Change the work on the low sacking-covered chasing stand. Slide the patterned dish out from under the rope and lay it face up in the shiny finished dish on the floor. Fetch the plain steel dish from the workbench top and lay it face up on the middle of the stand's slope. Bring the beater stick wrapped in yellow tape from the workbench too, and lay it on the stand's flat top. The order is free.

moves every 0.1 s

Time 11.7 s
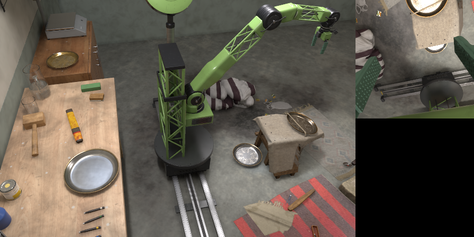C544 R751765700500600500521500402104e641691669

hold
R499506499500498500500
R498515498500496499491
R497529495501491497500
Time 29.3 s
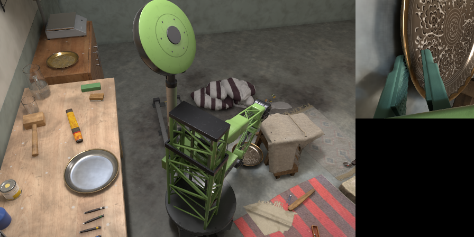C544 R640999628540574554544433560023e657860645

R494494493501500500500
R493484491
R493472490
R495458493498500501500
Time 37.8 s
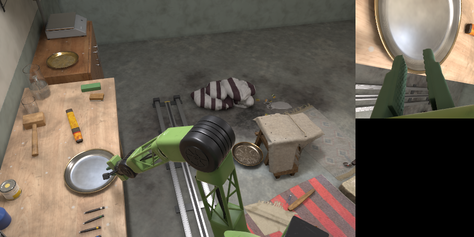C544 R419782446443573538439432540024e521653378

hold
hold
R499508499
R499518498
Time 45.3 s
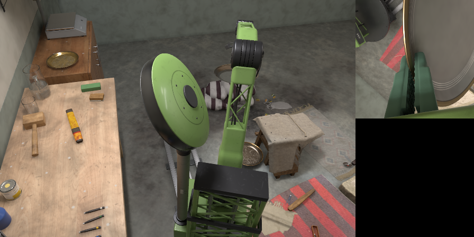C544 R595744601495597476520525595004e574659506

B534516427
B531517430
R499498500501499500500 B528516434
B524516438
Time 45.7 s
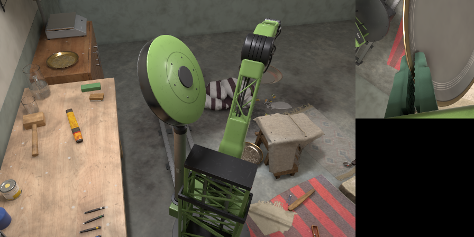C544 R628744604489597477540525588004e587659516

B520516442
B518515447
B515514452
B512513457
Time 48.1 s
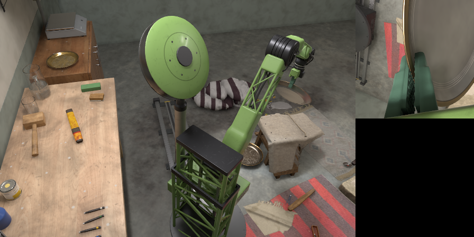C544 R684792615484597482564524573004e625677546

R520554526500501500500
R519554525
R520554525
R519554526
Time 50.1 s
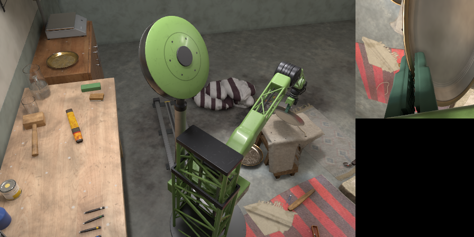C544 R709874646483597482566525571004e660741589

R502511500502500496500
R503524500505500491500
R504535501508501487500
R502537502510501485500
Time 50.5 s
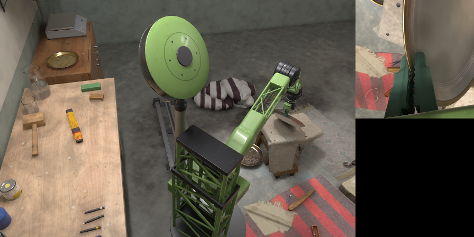C544 R710887646498599490570509571004e659741590

R501535502513500484500
R499533503515500485500
R499533503517500487500
R498533504519499488500
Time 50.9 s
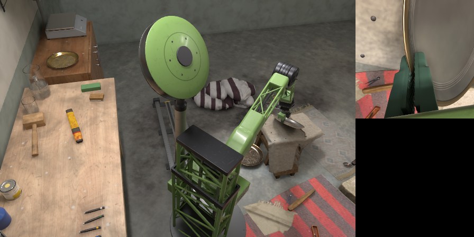C544 R710902648518597513568478570004e658743591

R496533505521499491500
R494534506522499495500
R500529506520500497500
R506524506517500499500
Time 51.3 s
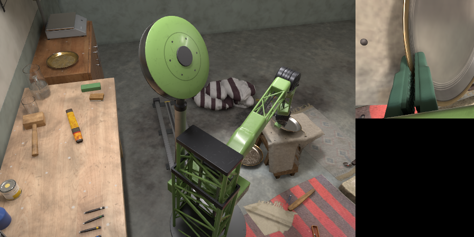C544 R709916651524588540565455561004e664752592

R513517506511500500500
R522512506506500499500
R527509506
R528508506502501498500
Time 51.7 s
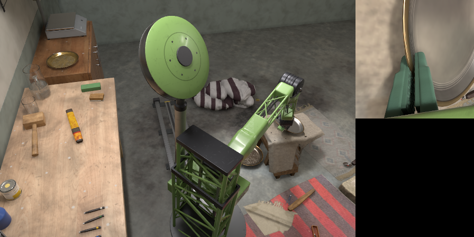C544 R718922653524585547565450558004e671761591

R528507506501501497500
R528507506501501497500
R527508505501501497500
R526507505501501497500
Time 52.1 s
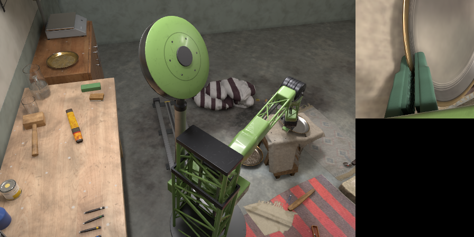C544 R730926656528584547563447556004e676768589

R525507506501500497500
R524506506502500496500
R519503504
R512503503500500498510
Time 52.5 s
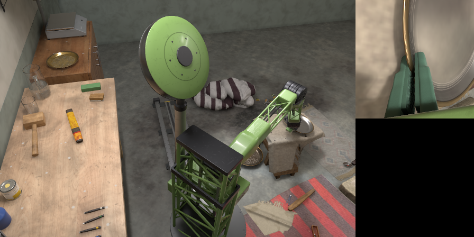C544 R739929658531582548562444556004e679775588

R507500502500500499507
hold
hold
hold
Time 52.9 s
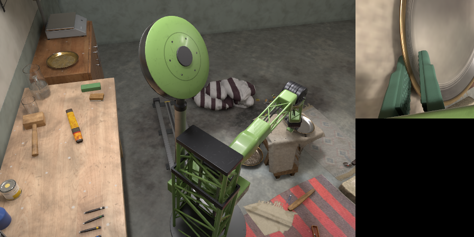C544 R740928658531582548561444556013e680776588

hold
hold
hold
R499498498
R497493496500500500506
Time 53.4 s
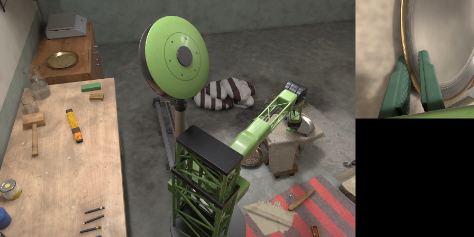C544 R740928658531582548561444556013e680775588

R496485494
R495477492500500500510
R496466492500502500500
R498455493500504501506
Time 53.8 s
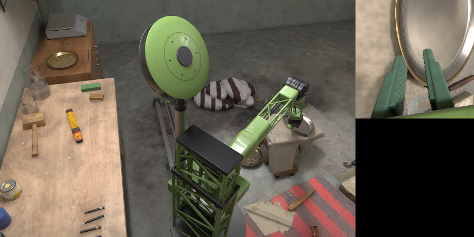C544 R738915654532582547562444554026e678765586

R502448494499509504500
R506445494499516506506
R508444494499522507500
R508445494499525508506
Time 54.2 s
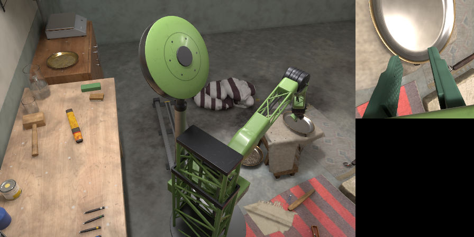C544 R741891652536585538579451536038e671745581

R507446495500526508500
R506446495500526508506
R504446496501526508500
R501446497501526509506
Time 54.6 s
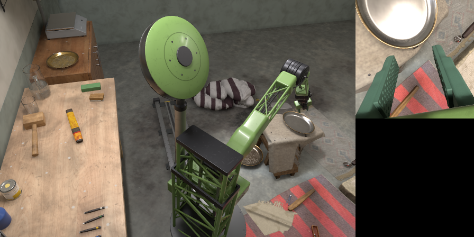C544 R743867650537590524592462500049e664730577

R499446498501526509500
R497446498501525508506
R495446500502525508500
R493445501502526509506
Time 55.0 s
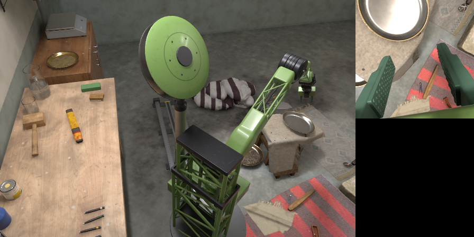C544 R741843649532594513589475463061e657718573

R491445502501526509500
R489444504501525509506
R487444506502525510500
R485442507502525510506
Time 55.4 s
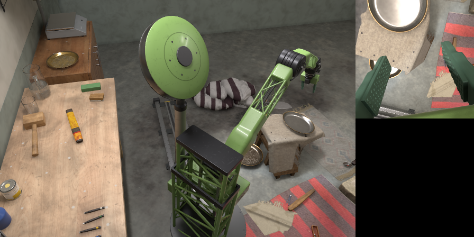C544 R736818651521598505571488430073e651710570

R483442508501524510500
R482441510501523511506
R482443511500521511500
R483449510500519510500
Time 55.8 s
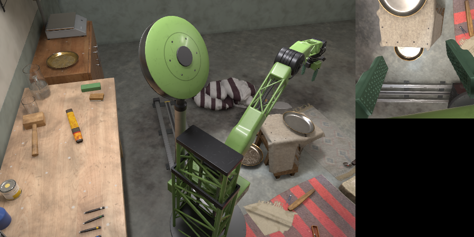C544 R728792655506600501544498410082e648707570

R486462508500514507500
R491475504499508505500
R496490502499504503500
R500499501500501501503
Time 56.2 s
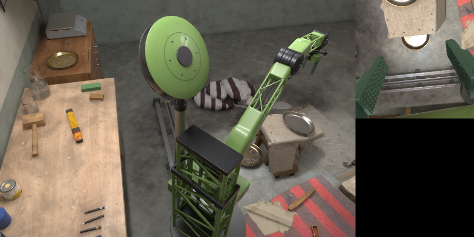C544 R724782657500600500533500406082e648708571

R501500500500500500503
R501501500500500500503
hold
R500500500
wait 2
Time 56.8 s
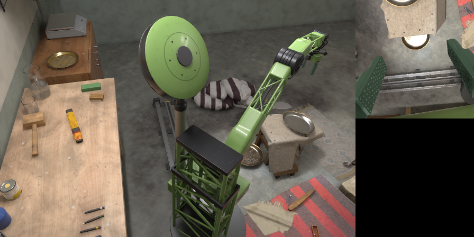C544 R724782657500600500533500406085e648708571

hold
hold
hold
R500501499
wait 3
B500500501
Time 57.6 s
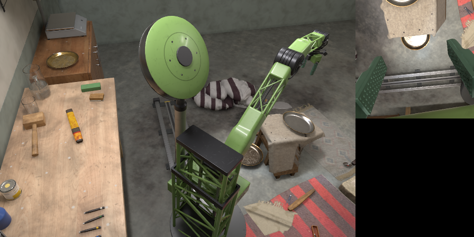C544 R724783657500600500533500406085e648708571

B499499506
B498498512
B498497518
B498496524
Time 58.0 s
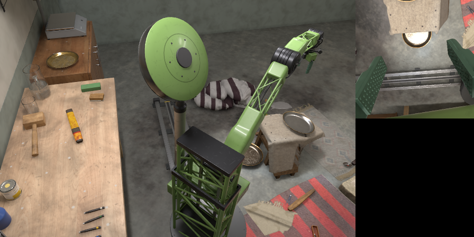C544 R716783663500600500537500407085e644708573

B496495531
B495494537
B494493542
B493492547
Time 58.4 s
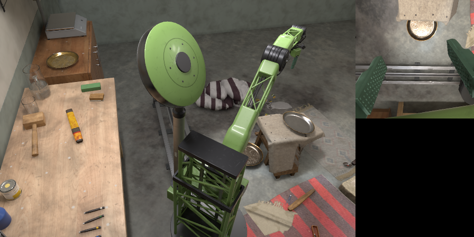C544 R691783678500600500548500412085e632708580

R499499500 B492491552
B490491557
B488490561
B487489565
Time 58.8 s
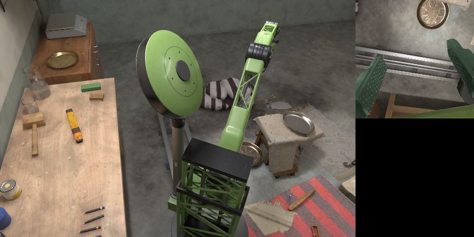C544 R651783693500600500563500422085e611708586

B485489569
B484490573
B482490576
B481490578
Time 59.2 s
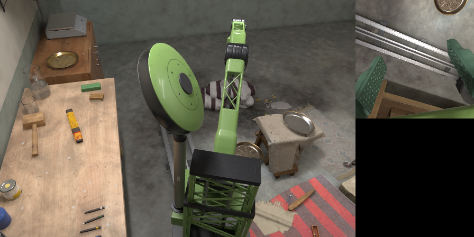C544 R595783700500600500579499438085e581708587

B479491580
B478493582
B477493583
B476494583
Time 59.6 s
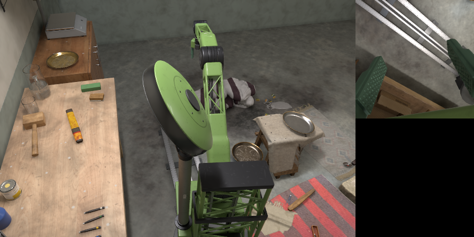C544 R530783692501600500592499460085e546708579

B475497584
B475498584
B476499583
B477501581
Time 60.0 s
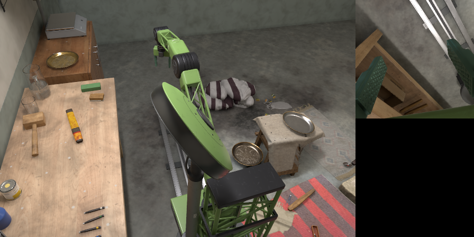C544 R467783666501600500599499485085e511708561

B478502580
B479504578
B480505575
B482505572
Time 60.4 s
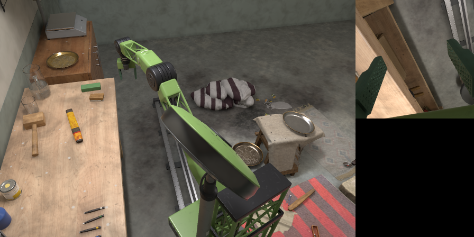C544 R413783628501600500600499509085e480708536

B483506568
B485507565
B487507561
B489506557
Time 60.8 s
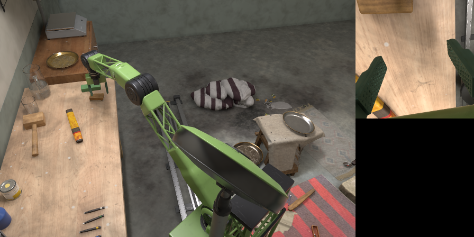C544 R374783588501600500596499528085e458708511

B490506551
B491506546
B493505541
B495504536
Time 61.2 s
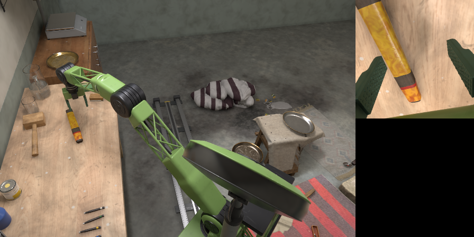C544 R352783557500600500591499541085e445708490

B496504529
B496503523
B497502517
B499502511
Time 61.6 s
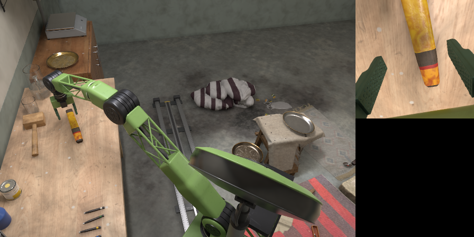C544 R342782541500600500588500547085e439708479

B499501505
hold
hold
hold
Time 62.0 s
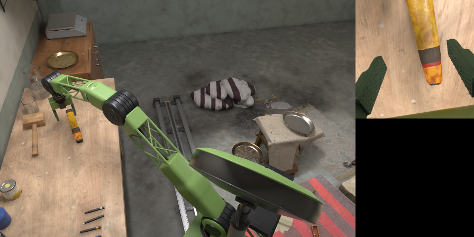C544 R342783540500600500588500547085e439708477

hold
R501506502
R503514505
R506524509500501500500
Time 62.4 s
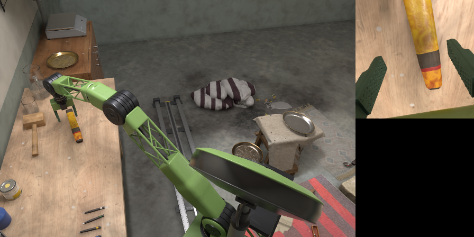C544 R343787541500600500588500547085e439709478

R508529511
R506526509500501500500
R504518505
R502508503
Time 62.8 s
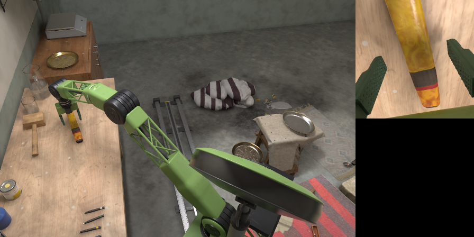C544 R345797544500600500589500546085e439710481

hold
R500500500
hold
R500501500500500500497
R500503500
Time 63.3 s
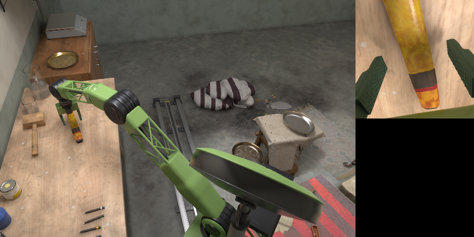C544 R345797545500600500589500546082e439710481

R500506500500500500495
R500511500
R500516500500500500495
R500518500
